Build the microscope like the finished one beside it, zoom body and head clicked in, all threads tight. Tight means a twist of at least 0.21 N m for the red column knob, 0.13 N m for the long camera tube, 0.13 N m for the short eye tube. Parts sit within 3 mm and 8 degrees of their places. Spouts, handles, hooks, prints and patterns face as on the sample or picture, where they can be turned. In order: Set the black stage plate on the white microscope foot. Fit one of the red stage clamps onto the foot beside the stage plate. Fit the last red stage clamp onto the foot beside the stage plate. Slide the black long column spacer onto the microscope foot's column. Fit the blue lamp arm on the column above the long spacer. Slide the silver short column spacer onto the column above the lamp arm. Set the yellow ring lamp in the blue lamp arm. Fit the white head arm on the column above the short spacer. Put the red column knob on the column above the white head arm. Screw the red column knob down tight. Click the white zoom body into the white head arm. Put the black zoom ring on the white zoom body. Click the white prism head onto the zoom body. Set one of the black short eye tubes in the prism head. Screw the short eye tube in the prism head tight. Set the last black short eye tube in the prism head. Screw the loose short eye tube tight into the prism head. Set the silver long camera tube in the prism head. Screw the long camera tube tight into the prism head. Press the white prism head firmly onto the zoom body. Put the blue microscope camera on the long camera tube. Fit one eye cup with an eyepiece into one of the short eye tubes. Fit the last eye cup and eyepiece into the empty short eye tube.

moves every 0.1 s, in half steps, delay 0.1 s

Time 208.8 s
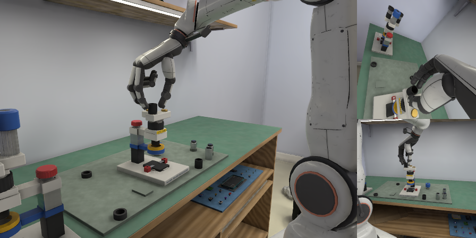C513 R480529440497600504408499462030t521541676i534592678m509592678r486557594l469555584e561465365

R498498499499436497500t500504500m500496500
R500500500497470497500t500501500i499497499m500499500
R503500499496512499500t500504499i499495498m500499499r500500498l501501499
R504500499496554499500t501508498i499494498m500497499r500500496l501501496
R504498499497578501500t501509497i499494498m500497498r500500496
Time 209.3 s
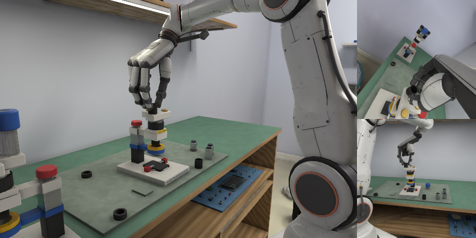C513 R480529440497600502429500429021t521545677i534587679m509586678r486557593l470555584e554468377

R504498499499584502500t502509498i499493499m500496499r500500496l501501496
R505498498499584502500i499493498r500500496l501501496
R505498498501578504500i499492498r499500496
R505498498501572503500r499501496l500501497
R505498498501568503500r500501496l500501497
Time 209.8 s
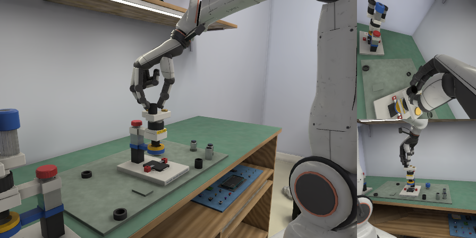C513 R480529440498600501400498496019t521546676i534586678m509585677r486557586l470557578e566464357

R503498497501562503500
R503498497502556501500i498494498m499498499r500501496l500501497
R503498497502554501500t502508498
R503498497502554501500t502507498r499502498
R503498497500552500500t503508498r499502499l500501499
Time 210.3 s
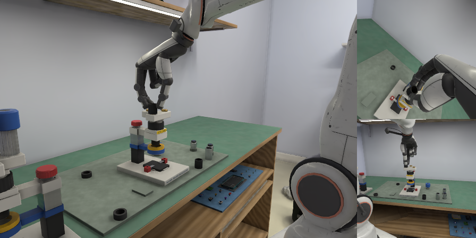C513 R481529440498600501414498552019t521546676i534587678m509585677r486558581l469559573e575465344

R501498496500550500500t503509498i499492498m500497499
R501500496500552500500r500502499
R501500496500554500500
R501498496500556500500
R501498498501558498500
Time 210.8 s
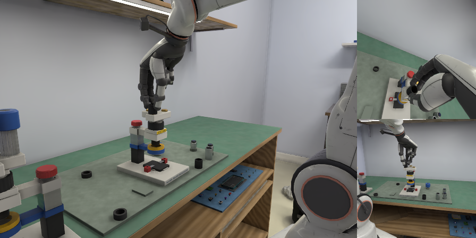C513 R481529439497600501450497587018t521546676i534587679m509585677r486561580l469560572e580465342

R501500498499564497500t502507498i498493498
R501500498498578499500
R499500497498592499500
R499500497496598499500t502507498m500498499
R499500497496598499500
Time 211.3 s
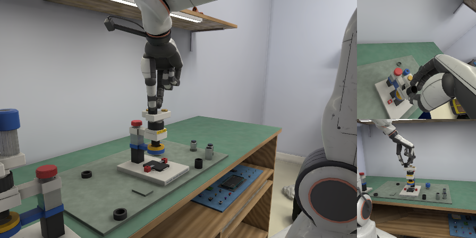C513 R481528439496600502517499599019t521546676i534587679m509585677r486561579l469560572e571464351

R498500499497596497500t502508498i499492498
R498500499497588497500t501506498i499494498
R498500499496556499500t500502500i500498500m500499500
Rt500499500i500501500m500501500
Rt501499500i500502500m500502500
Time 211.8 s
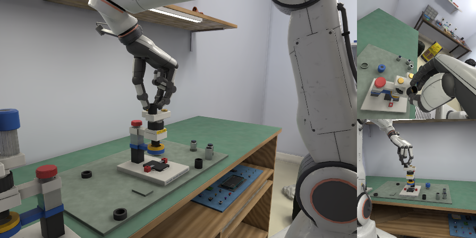C513 R480529439497600503582501557019t521545676i534587679m509585677r486561579l469560572e548467364

R503500499498492499500t501498500i500503500m500502500
R504500499501460498500t501498500i500503500m500503500
R504498499503424499500t500496500i500504500m500504500
R505496498502408501500t500498500i499504500m500504500r500499502l500499502
R506496500502402501500i499502499m500503500r500495505l501497507
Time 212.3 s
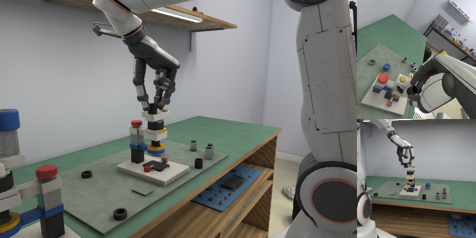C513 R480529439498600502563500578027t522542676i534591679m509589677r486561579l469560572e555465360

R506496500504402501500i500500499r500497508l500498505
R504496499503402503500r500499505l501498507
R504494501503418503500i500499500r500500503l501499506
R503496503503432503500r500500503l501498504
R504496501503442503500l500500502
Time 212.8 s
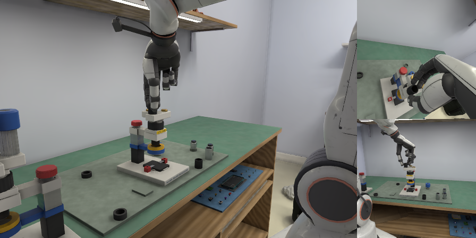C513 R481529439499600501478499597030t521541676i534593678m509592677r486557587l469556581e577464346

R504496501503444503500r500500503l501500502
R504496501503446503500r500500503
R501498503501448503500r500500503
R501498503501450503500r500500503
R501498503501450503500
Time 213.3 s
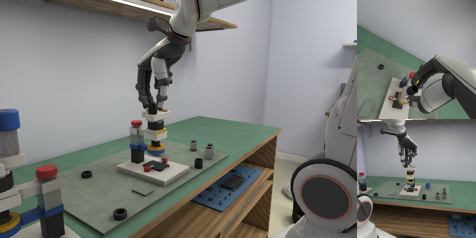C513 R481529439499600502431498572030t521541676i533592678m509592677r486557592l470556585e578465342

R501498503501448503500
R501498503499448502500
R501498503500446500500
R501498503500440500500
R501500503500434500500
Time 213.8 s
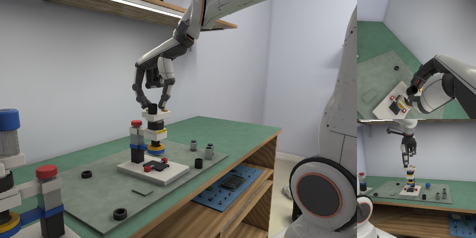C513 R481528440498600503405497530030t521541676i533592678m509592677r486557594l470556585e572464347

R499500502500432500500
R499498502498426499500
R499498502499422497500t500501500i500498500m500499500
R499500502499418497500t500505500i500495500m500496500
R498500499499416497500i500495500
